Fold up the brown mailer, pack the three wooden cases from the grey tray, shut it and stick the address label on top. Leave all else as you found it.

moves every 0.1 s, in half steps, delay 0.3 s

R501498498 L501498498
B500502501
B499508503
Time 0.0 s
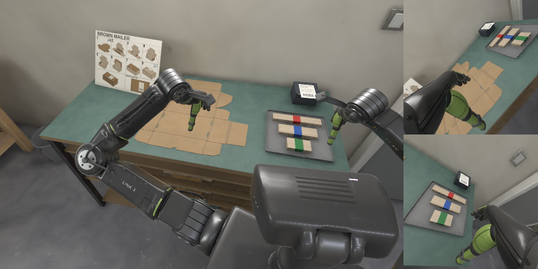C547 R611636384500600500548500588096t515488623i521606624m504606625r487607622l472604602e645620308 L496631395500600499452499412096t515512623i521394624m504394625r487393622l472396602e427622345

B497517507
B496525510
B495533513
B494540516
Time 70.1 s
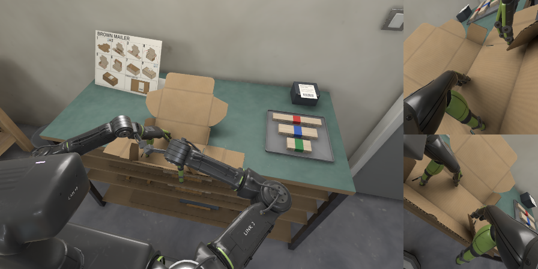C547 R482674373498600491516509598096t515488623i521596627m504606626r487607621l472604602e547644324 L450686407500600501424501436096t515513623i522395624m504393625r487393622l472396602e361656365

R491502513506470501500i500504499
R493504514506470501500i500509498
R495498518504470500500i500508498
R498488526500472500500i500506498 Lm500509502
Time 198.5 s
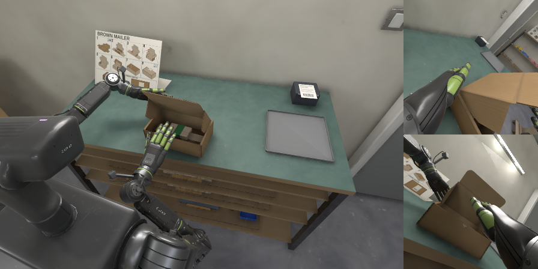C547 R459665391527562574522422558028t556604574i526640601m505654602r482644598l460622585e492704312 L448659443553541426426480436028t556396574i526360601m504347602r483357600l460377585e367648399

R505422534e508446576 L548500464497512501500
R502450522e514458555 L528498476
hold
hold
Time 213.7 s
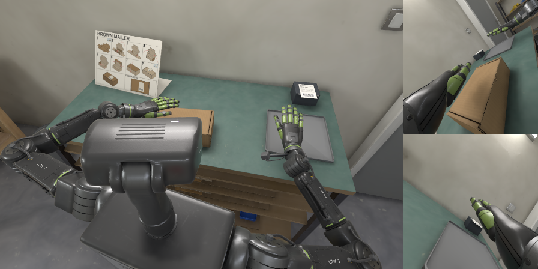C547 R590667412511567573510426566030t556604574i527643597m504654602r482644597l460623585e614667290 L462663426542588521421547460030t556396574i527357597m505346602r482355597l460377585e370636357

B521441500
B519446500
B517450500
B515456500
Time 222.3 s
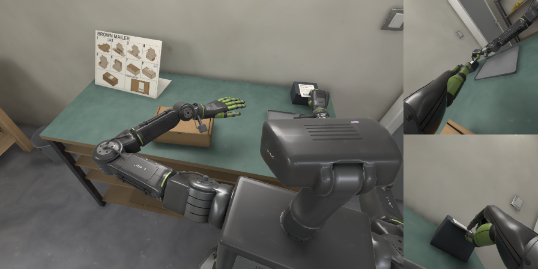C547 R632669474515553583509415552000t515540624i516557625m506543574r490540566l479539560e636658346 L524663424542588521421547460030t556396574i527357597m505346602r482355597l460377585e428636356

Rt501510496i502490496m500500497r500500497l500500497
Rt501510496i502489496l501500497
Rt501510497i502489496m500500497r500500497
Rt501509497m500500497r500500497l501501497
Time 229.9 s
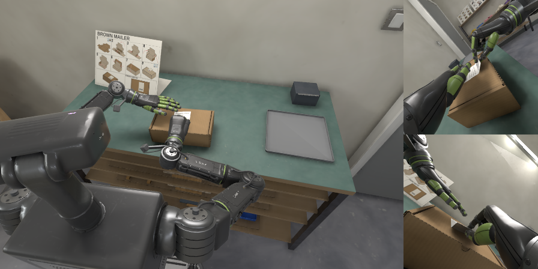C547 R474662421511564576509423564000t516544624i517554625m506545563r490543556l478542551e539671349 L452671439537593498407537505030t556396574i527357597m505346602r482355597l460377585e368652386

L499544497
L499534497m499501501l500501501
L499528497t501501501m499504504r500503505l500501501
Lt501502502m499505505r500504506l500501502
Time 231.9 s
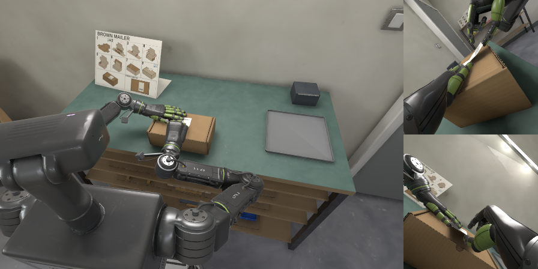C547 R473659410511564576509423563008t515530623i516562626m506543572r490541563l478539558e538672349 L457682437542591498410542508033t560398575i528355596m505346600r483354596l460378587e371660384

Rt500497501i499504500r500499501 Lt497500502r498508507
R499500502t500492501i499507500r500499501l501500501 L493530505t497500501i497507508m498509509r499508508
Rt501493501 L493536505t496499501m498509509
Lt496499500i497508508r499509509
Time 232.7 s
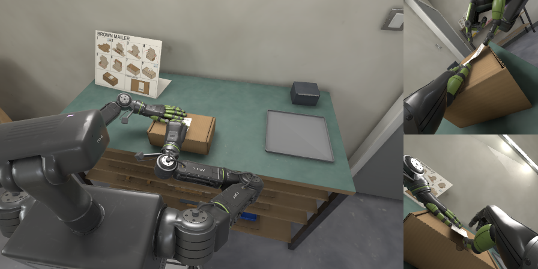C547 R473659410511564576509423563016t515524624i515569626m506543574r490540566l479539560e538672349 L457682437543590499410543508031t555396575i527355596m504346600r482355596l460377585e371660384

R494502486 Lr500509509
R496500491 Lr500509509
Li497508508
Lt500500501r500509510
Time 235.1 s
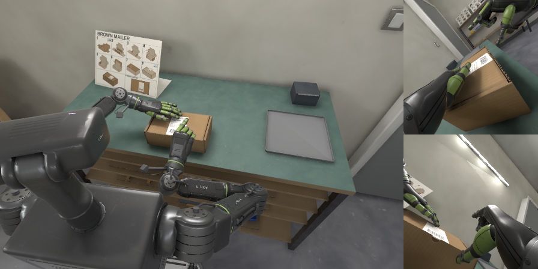C547 R484655400523536591510407534069t515488623i515601625m506543574r490540566l479539560e548675336 L452676435538592497408538510018t556396574i524367607m502360614r482365608l460377585e366655385

R528494499498466499500 Lt499500500i501497496m501493493
R527492500498466499500 Li501496496m500495494
R529492501494468499500 Lt499499500
R531492501487470500500 Li500497496
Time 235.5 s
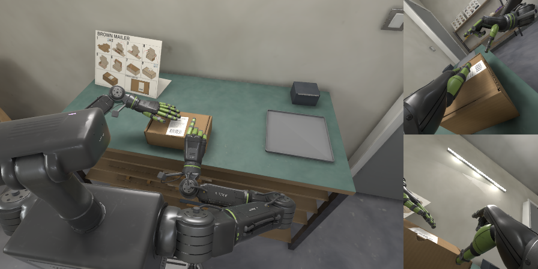C547 R491654400503527596503404527069t515488623i515601625m506543574r490540566l479539560e564662320 L451673431537593494409538515026t557397574i526361602m504350606r483356598l460377585e365655384

R536490501480476499500 Li500497496
R539488502474482498500 Li500499499
R550484504471494496500 Lt501500500
R563482504471508494500
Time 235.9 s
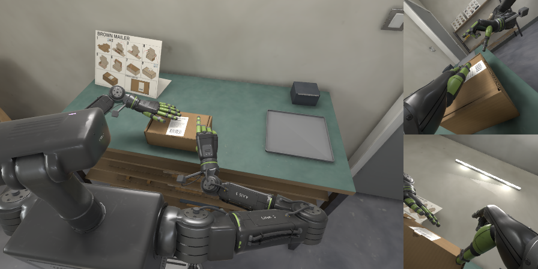C547 R496653400483532593496405532069t515488623i515601625m506543574r490540566l479539560e571649309 L451673431537593494409538515029t556396574i527357598m504347602r483356598l460377585e365655384

R570482505479520493500
R570486505488528494500
R577488508494518495500 Lt498500500
R588486512497502496500
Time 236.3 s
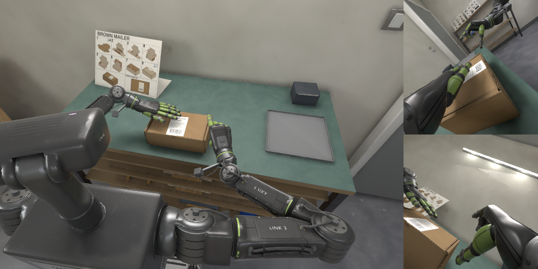C547 R508651401481551584491414551069t515488623i515601625m506543574r490540566l479539560e574636296 L451673431537593494409538515030t557396574i527356597m504347602r483356598l460377585e365655384

R569488506 Lt499500500
R528494499500498500500 Lt498499500
L496498498t500499500
Lt498499500
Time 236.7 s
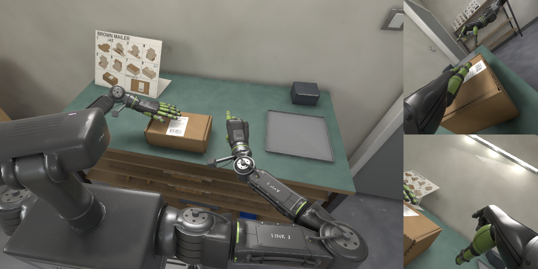C547 R529648404492557582494418557069t515488623i515601625m506543574r490540566l479539560e573630286 L451673431537593494409538515031t558397574i527356597m504347602r483356598l460377585e365655385

Lt501500500
Lt499500500
hold
R494496495 L496498498
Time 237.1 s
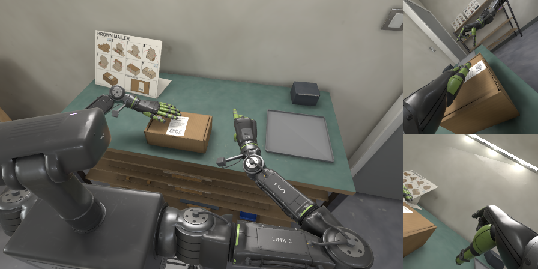C547 R530648404491557582494418557069t515488623i515601625m506543574r490540566l479539560e573629285 L451673431537593494409538515030t556396574i527356597m504347602r483356598l460377585e365655384

R495496493 L496498500
hold
hold
hold
L520508492500498500500
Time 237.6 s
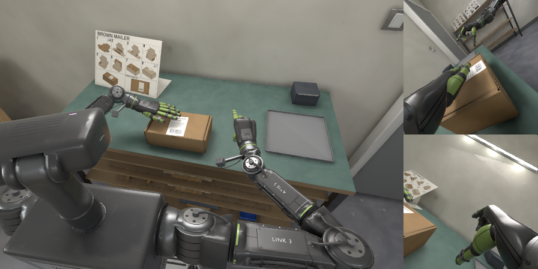C547 R530648403491557582494418557069t515488623i515601625m506543574r490540566l479539560e573629285 L451673431537593494409538515029t555396574i527356597m504347602r483356598l460377585e365655384

R496496498 L538522488500496500500
L531548489500496500500
L509564496
L496546498
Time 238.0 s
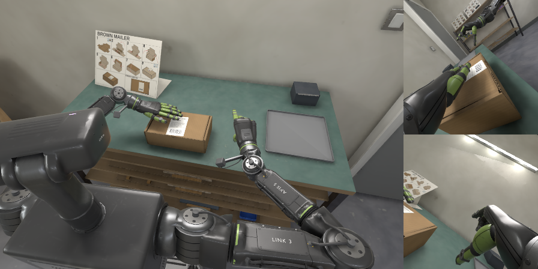C547 R530648403491557582494418557069t515488623i515601625m506543574r490540566l479539560e573629285 L454675431537593494408538514030t555396574i527356597m504347602r483356598l460377585e365655385

L495522497i499503503l500499499
L496500498t501500501i500504504
L496482500i500503503m501504505r500503504e498478508
L496468500m501504505r500504505
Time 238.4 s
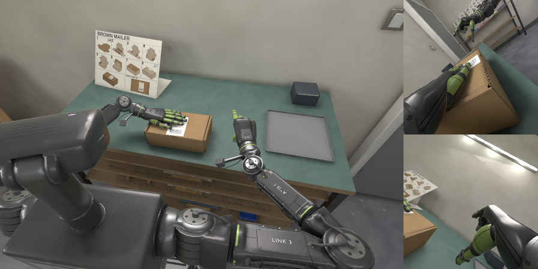C547 R529648403491557582494418557069t515488623i515601625m506543574r490540566l479539560e573629285 L457683430540591495409540512032t555396574i526354594m504343598r482352593l460375583e367661383

L495460493t501500500i500501501m501503504
L486470452t499500500m500500501r500501501
L479492419t499500500m500499499r500499499
L482530439t498499500i500499500
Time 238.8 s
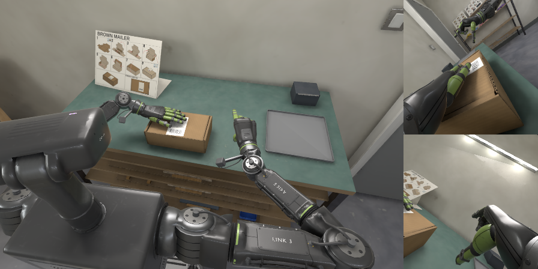C547 R530648403491557582494418557069t515488623i515601625m506543574r490540566l479539560e573629285 L457678430538592495408538512029t556396574i526357597m505347603r482356598l460376584e367658384

L493558478t499499500m500498497e486526484
L499544497t501500500m500498498
Lt501500500i500500499
L500498500t502501500i500501501m500504505l500501501
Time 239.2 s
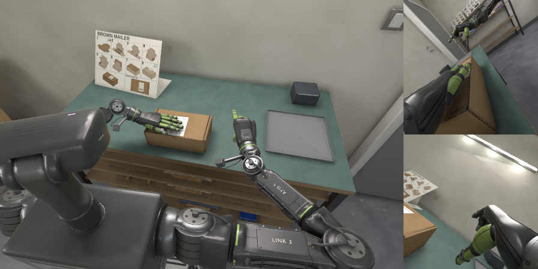C547 R529648403491557582494418557069t515488623i515601625m506543574r490540566l479539560e573629285 L454682418538592496408538512030t555396574i527356596m505345601r482354596l460376584e357662379

L498480499i500502502m500504504
L500466500t499500500r500503503
L492460503i501499498m499501500l500501501
L454472510m500499499
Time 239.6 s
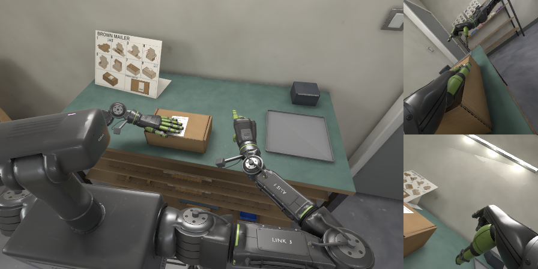C547 R530648403491557582494418557069t515488623i515601625m506543574r490540566l479539560e573629285 L454681418539592495409539512030t557396574i526357598m505346602r482354597l460376584e357662379

L422494516r500499499
L443532511
L480560503e491520486
L498544499
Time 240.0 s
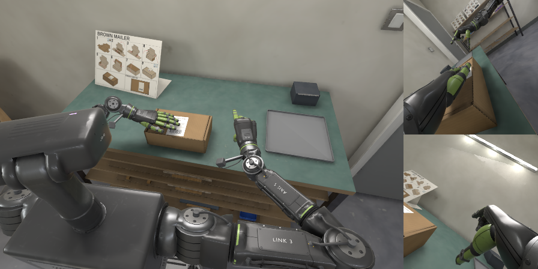C547 R530648403491557582494418557069t515488623i515601625m506543574r490540566l479539560e573629285 L448676420537593495408538512028t555396574i527359600m504347602r482356598l460377585e355659379

L499520497
L501500498t499500500i500501501r500503503
L500482500i500501500m500503504r500503504
L500468500t501500500i500501500m500503504
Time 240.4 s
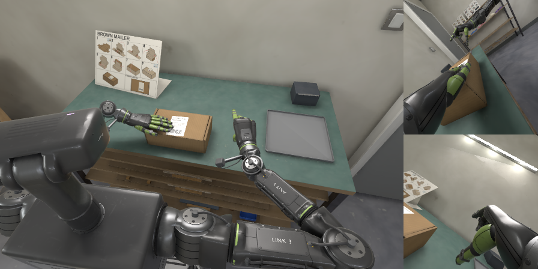C547 R529648403491557582494418557069t515488623i515601625m506543574r490540566l479539560e573629285 L443683421540592495409540512031t555396574i527355596m505344599r482353595l460377584e351662376

L502460505i500498497m500501501
L511472544r500500499
L517496579i500497496m500499499
L514534559r500499499
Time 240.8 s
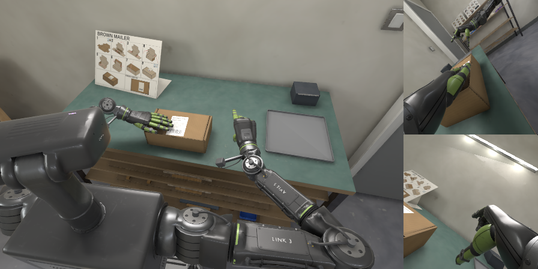C547 R530648403491557582494418557069t515488623i515601625m506543574r490540566l479539560e573629285 L443678421538592495408538512028t555396574i527359600m505347603r483356598l460377585e351660377

L505560521
L497544501
Li499504504m499502502
L496502498i500502502r500503504
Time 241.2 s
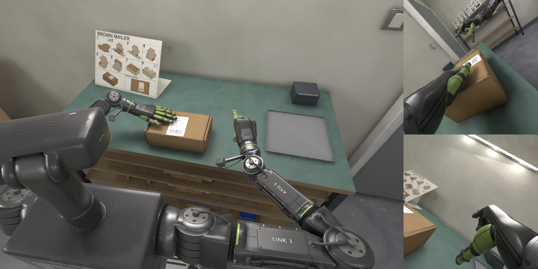C547 R530648403491557582494418557069t515488623i515601625m506543574r490540566l479539560e573629285 L446681433538592494408538512030t556396574i527357598m505346601r483354597l460377585e361658382

L496486498i500504504m500504504r500504504e495482506
L496472498i501501500r500503504e494476508
L496462498i501500498m500502502r500502502e496478507
L496472498m500499500r500500499e499484506
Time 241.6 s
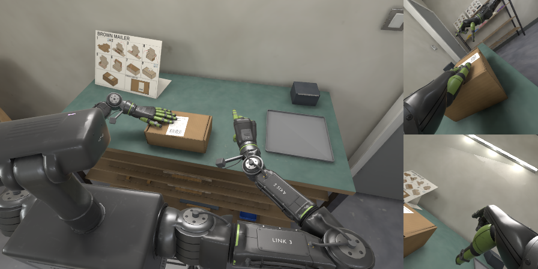C547 R530648403491557582494418557069t515488623i515601625m506543574r490540566l479539560e573629285 L446681432539592495409540512029t556396574i526357598m504346601r482354597l460377585e362659382

Li500497496m500499499
Lr500499498
Lm500499498
L492492498m500498498r500499500
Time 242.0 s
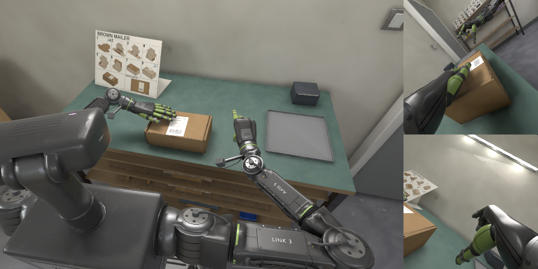C547 R530648403491557582494418557069t515488623i515601625m506543574r490540566l479539560e573629285 L446676432538593495408538512028t556396574i527359600m504346602r482356599l460377585e361656383

L462468498
L428444501m500497497
L406440494m500498497
L401452487
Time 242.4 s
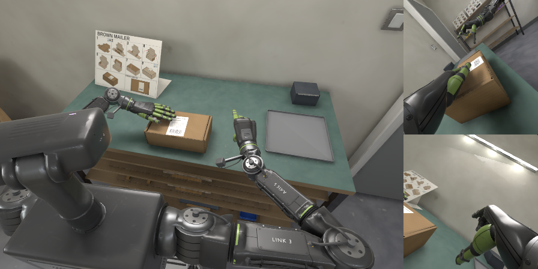C547 R530648403491557582494418557069t515488623i515601625m506543574r490540566l479539560e573629285 L443674432537593495408538512028t556396574i526359600m504347603r482355597l460377585e359655382

L399462490500498500500e439478475
L397468494498496499500m500499498
L392472500499494497500
L391482506499492497500
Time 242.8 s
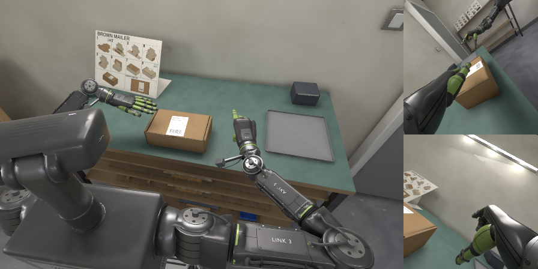C547 R529648403491557582494418557069t515488623i515601625m506543574r490540566l479539560e573629285 L424664431538592496408538512027t556396574i526359600m504348604r482355597l460377585e349652379

L390486508497492496500
L397486507498492495500
L437490503
hold
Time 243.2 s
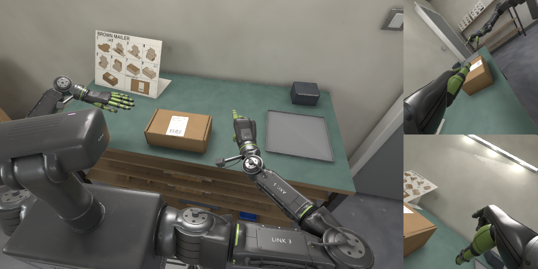C547 R529648403491557582494418557069t515488623i515601625m506543574r490540566l479539560e573629285 L401658431540591497409540507027t556396574i526359600m504349606r482355597l460377585e337649372

hold
hold
L500498500
hold
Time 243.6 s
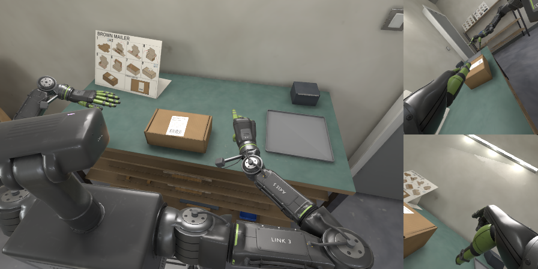C547 R529648403492557582494418557069t515488623i515601625m506543574r490540566l479539560e573629285 L390657432543590498410543504027t556396574i526359600m504349606r482355597l460377585e333648368

hold
hold
hold
hold
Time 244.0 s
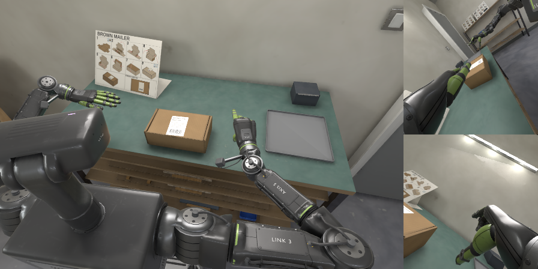C547 R529648403491557582494418557069t515488623i515601625m506543574r490540566l479539560e573629285 L390657432542591498410542504027t556396574i526359600m504349606r482355597l460377585e333648368

hold
hold
hold
hold
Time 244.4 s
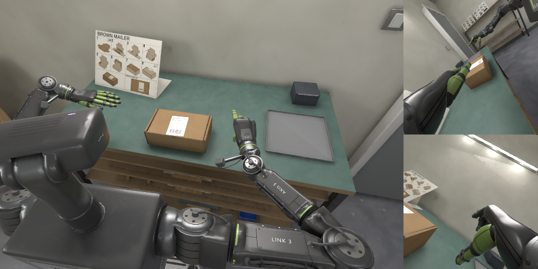C547 R529648403491557582494418557069t515488623i515601625m506543574r490540566l479539560e573629285 L390657432542591498410542504027t556396574i526359600m504349606r482355597l460377585e333648369

done
